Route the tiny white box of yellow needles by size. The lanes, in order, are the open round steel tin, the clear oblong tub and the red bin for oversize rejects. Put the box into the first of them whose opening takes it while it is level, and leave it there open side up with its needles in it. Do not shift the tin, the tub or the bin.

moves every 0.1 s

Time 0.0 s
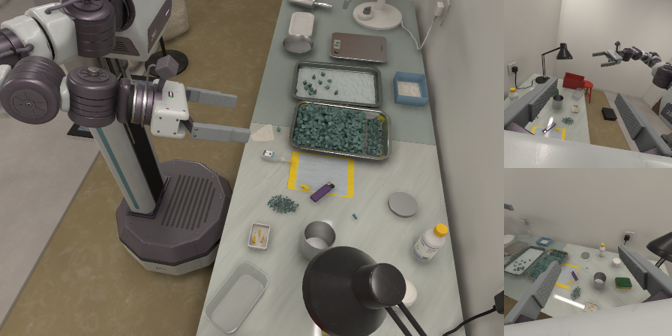C552 R497614366594533513521478405104e366587351 L541611457468507405405495531104e514618568

R499499501500500500482 L499499501
R500503501500501501500
R501510501500501502500
R501515501501502503500e510478499
R502517500501502504500e517452503
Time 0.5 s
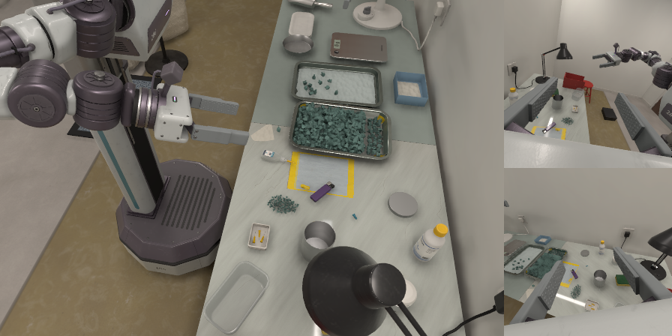C552 R497619365593536512520479404086e368585350 L541611457469508405405495531104e514618568

R503522499501503506500e527444502
R505527500502504506500e530467494
R505532499502504507500e528489488
R504539499503505508500e531502484
R504548499503507511500e537505480
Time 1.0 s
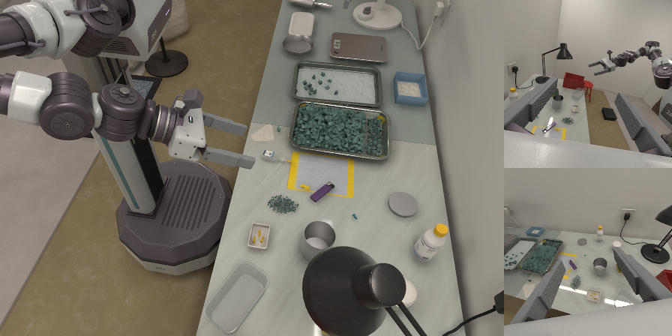C552 R500635365588547507515485402086e381570347 L541611457469507405405495531104e514618568

R503555501503508512500e541514478
R503558501503509513500
R503557500503508513500
R503557500503508513500
R502556500503508513500
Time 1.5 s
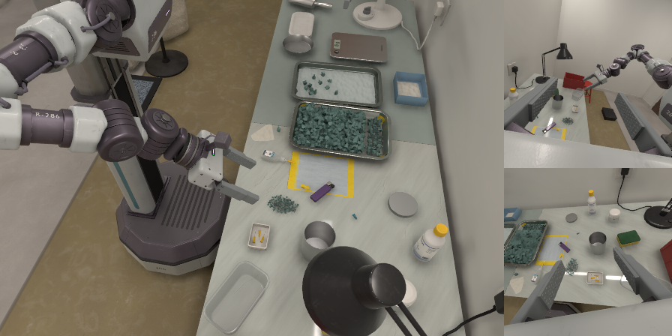C552 R503664365576565498504493400086e399583336 L541611457469508405405495531104e514618568

R502556500503508513500
R502556500503508513500
R501556500503508513500
R500556500503508513500
R499555500503508513500
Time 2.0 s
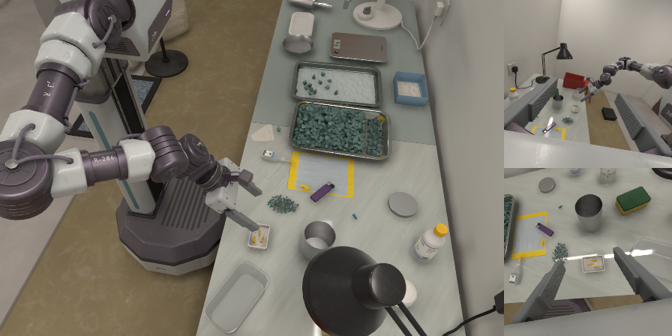C552 R504693364559581493491499400086e412613333 L541611457469508405405495531104e514618568

R499554500503508513500
R498552501503508512500
R498543501502505508500
R499530500500502504500
R498517500499501501500
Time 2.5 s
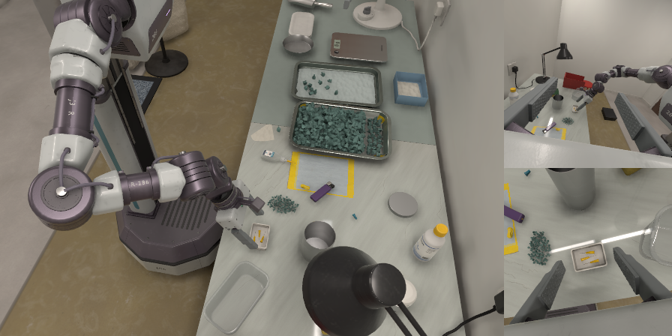C552 R504715364546588492482500402086e420632337 L541611457469508405405495531104e514618568

hold
R499500500
hold
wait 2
R499499501
R499498502
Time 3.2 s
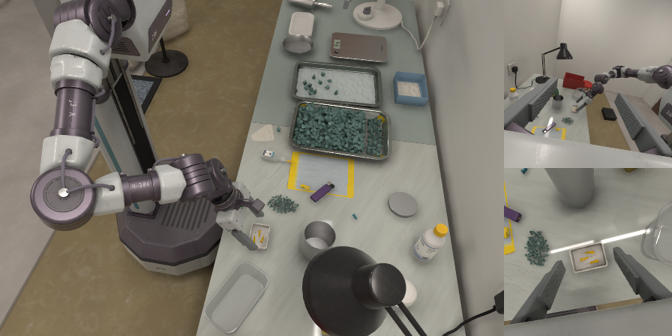C552 R504716364546588491482500402086e420633337 L541611457469507405405495531104e514618568

R498498502
hold
hold
hold
R503507500
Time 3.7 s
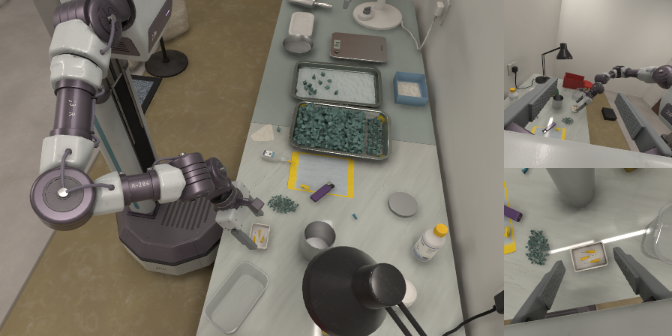C552 R504716364546588491482500402086e420633337 L541611457468507405405495531104e514618568

R507514500
R509518501
R508515500
R505510500
R502504500500500500500
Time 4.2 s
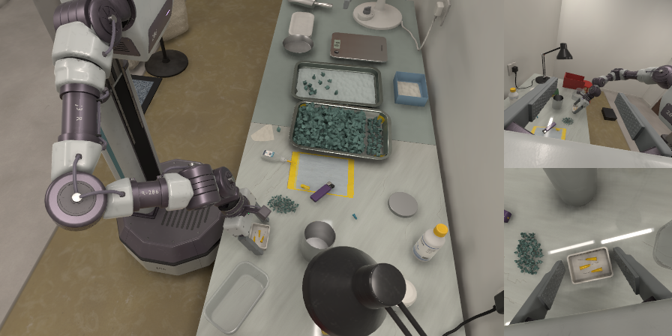C552 R508723364546588491482500402086e422639340 L541611457469508405405495531104e514618568

R500501501
hold
hold
R499499500500500500480
hold
hold
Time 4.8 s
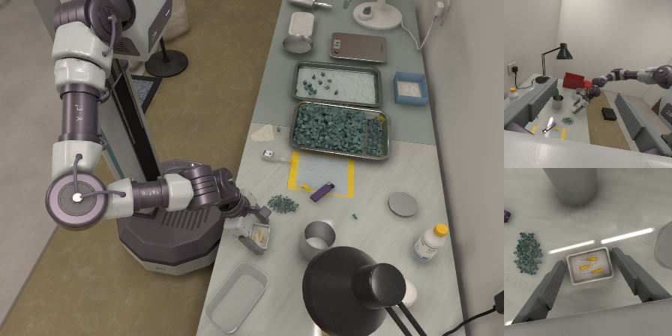C552 R508723364546588491482500402079e422640340 L541611457469507405405495531104e514618568

R500499501
hold
hold
hold
hold
R498487499500501500500
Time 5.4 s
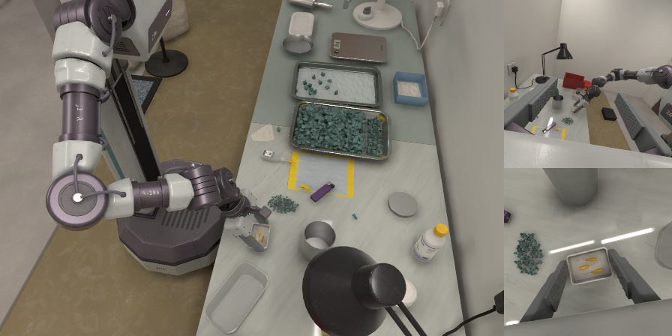C552 R508723364546589491482500402069e422640340 L541611457469507405405495531104e514618568

R497474496500503500500
R495460487500507500500
R492456478500512500500
R489459464500514500500
R485468454500515500500
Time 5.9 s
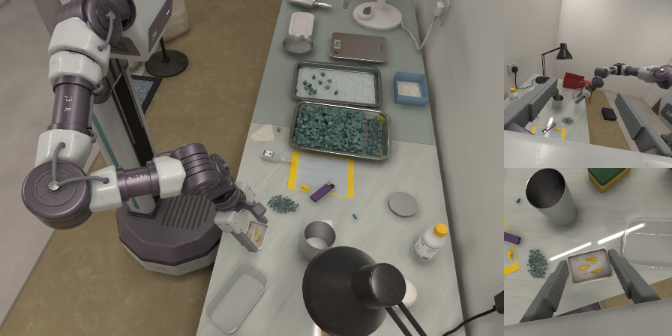C552 R504705353544588484466500406069e421628336 L541611457468507405405495531104e514618568

R482480446500515500500
R481490444500515500500
R481498443499514500500
R482504447499513500500
R486507459499510500500
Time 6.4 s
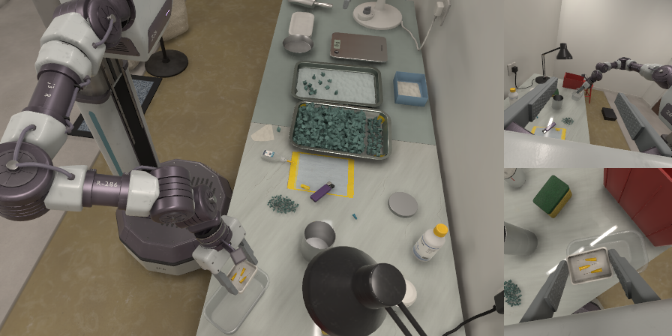C552 R496702325539588474444500417069e413614333 L541611457469508405405495531104e514618568

R490508471499507500500
R494505487
R497501496500502500500
hold
hold
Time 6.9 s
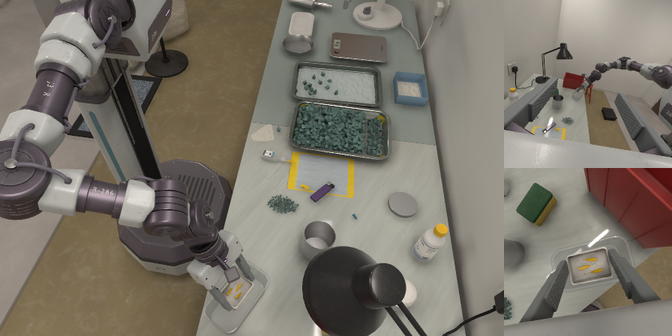C552 R494704320537588472440500420069e412613333 L541611457468508405405495531104e514618568

hold
R499511501
R499523502
R499533502
R499533501
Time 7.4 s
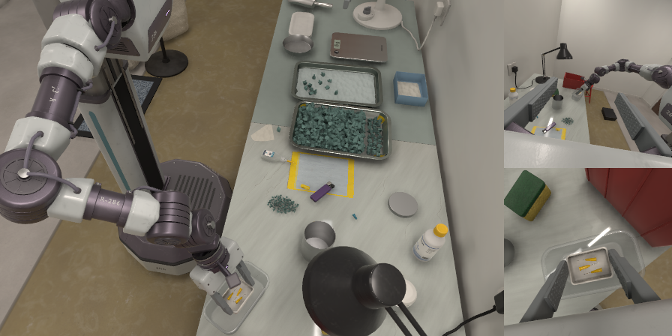C552 R494714320537589472440500420069e413618333 L541611457469508405405495531104e514618568

R499528501
R499521501
R499512501
R499506502
R499501501
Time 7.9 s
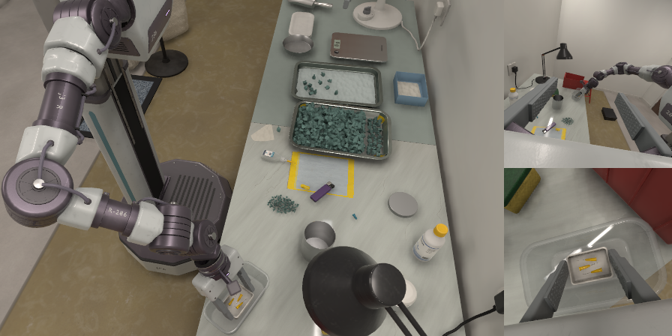C552 R494722320537588472440500420069e414624335 L541611457469507405405495531104e514618568

hold
hold
R499500501500500500510
R499500501500500500509
hold
hold
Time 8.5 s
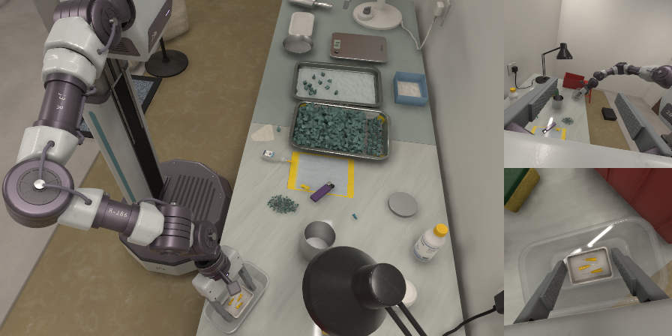C552 R494723320537589472440500420079e414625335 L541611457469508405405495531104e514618568

R499496501
R499489501
R499479501
R499467501
R498459503
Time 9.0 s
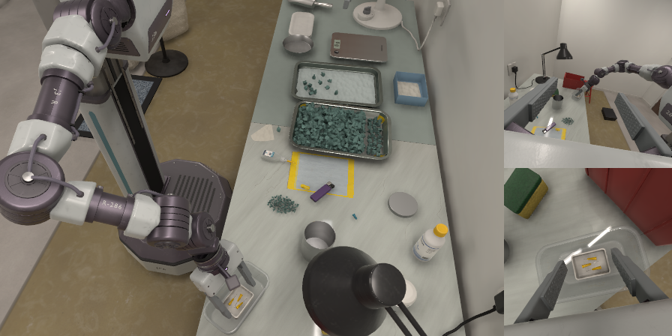C552 R494713320537588472440500420078e413620334 L541611457468508405405495531104e514618568

R495454507
R492453511500500500526
R488455516
R486460519
R486467519
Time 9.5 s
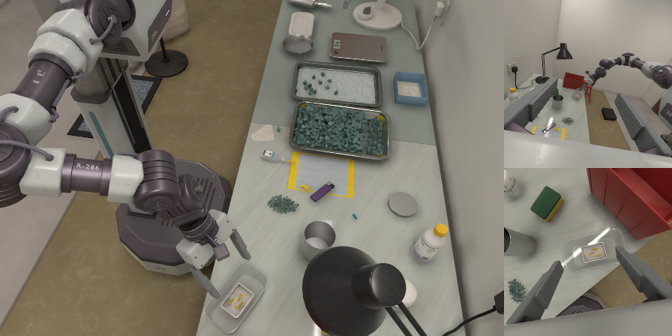C552 R489692327537588472440500420099e408603332 L541611457468507405405495531104e514618568

R487477516
R492487510
hold
hold
R499500501
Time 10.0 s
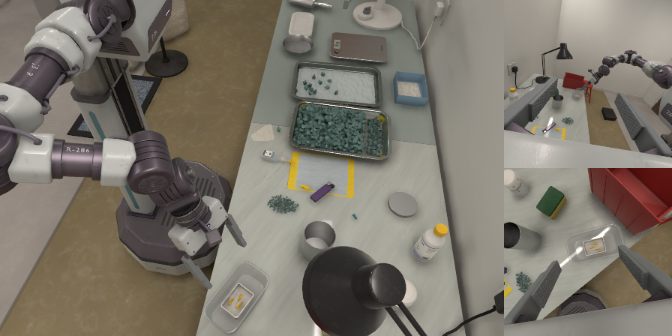C552 R486688330537588472440500420104e407597333 L541611457469508405405495531104e514618568

hold
hold
hold
hold
hold
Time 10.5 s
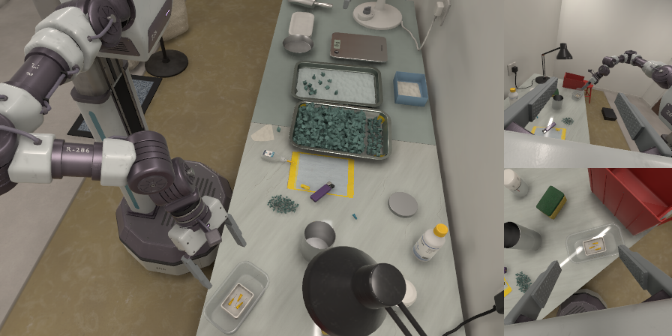C552 R486688330537588472440500420104e407597333 L541611457469508405405495531104e514618568

hold
hold
hold
hold
hold
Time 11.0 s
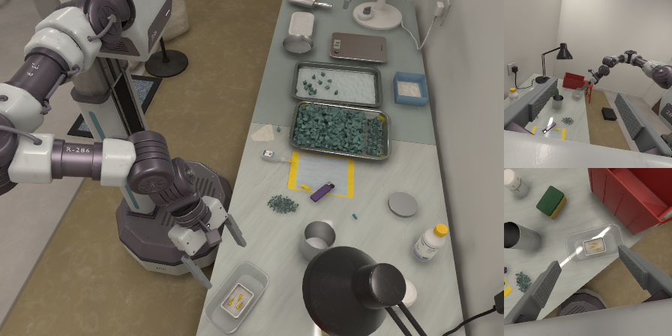C552 R486688330537588472440500420104e407597333 L541611457469508405405495531104e514618568

done
